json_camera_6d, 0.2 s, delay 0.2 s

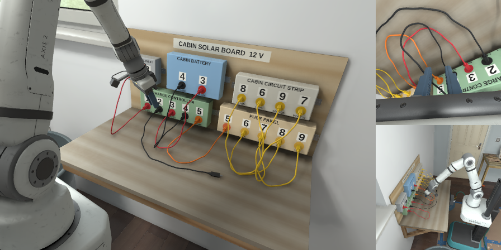R -128 -83 912, 29 71 64, -54 -43 72, 24. Camera 547, 6 -88 -48
{"arm": {"position": [-0.128, -0.083, 0.912], "rotation": [-0.789, 0.559, -0.255, -0.539, -0.432, 0.723], "gripper": 0.024}}

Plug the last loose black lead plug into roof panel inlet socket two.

{"arm": {"position": [-0.063, -0.027, 0.853], "rotation": [-0.878, 0.467, -0.104, -0.344, -0.465, 0.815], "gripper": 0.024}}
